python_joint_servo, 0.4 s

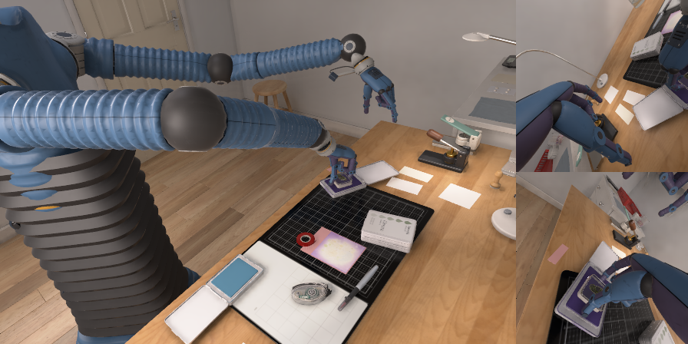R joints 94 20 -122 80 -126 37 -107, 875 -25 36, 3 1 -100, 96 26 3, 34, tips 15 7 144, 14 77 143, 7 37 66, -9 36 58. L joints 72 14 -52 48 76 -62 -46, 1030 82 199, 19 -2 -98, -44 89 -11, 74, tips 15 21 141, 15 -103 142, 6 -34 81, -9 -32 71. Torso joints 398. Camera 638 -937 731, -3 82 -57, 99 -5 -12
right.servo_j([1.635, 0.349, -2.135, 1.399, -2.198, 0.647, -1.867])
right.gripper.move(0.034)
right.move_thumb(0.015, 0.007, 0.144)
right.move_index(0.014, 0.077, 0.143)
right.move_middle(0.007, 0.037, 0.066)
right.move_ring(-0.009, 0.036, 0.058)
left.servo_j([1.256, 0.250, -0.899, 0.840, 1.324, -1.075, -0.811])
left.gripper.move(0.074)
left.move_thumb(0.015, 0.021, 0.141)
left.move_index(0.015, -0.103, 0.142)
left.move_middle(0.006, -0.034, 0.081)
left.move_ring(-0.009, -0.032, 0.071)
torso.move(0.398)

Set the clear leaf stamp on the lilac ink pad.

right.servo_j([1.636, 0.351, -2.135, 1.402, -2.198, 0.648, -1.866])
right.gripper.move(0.038)
right.move_thumb(0.015, 0.004, 0.144)
right.move_index(0.014, 0.079, 0.142)
left.gripper.move(0.075)
left.move_thumb(0.015, 0.020, 0.141)
left.move_index(0.015, -0.102, 0.142)
